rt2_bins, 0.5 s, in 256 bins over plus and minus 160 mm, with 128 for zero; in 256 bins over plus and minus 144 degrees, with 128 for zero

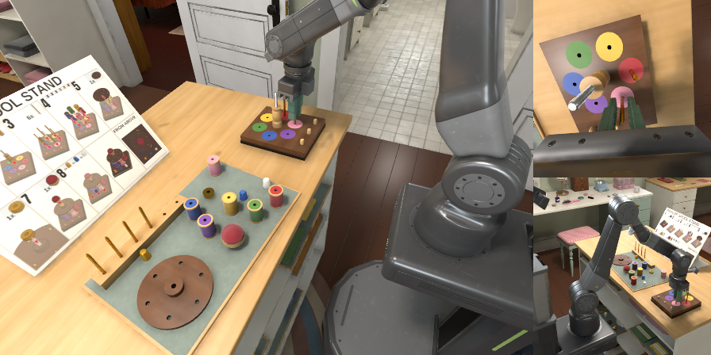R 485 -176 66, 5 0 -100, -18 -98 0, 17. Base. Camera 225 498 541, 34 -62 -71, -90 -42 -6

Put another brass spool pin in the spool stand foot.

0 128 128 168 128 128 128 216 128 128 128
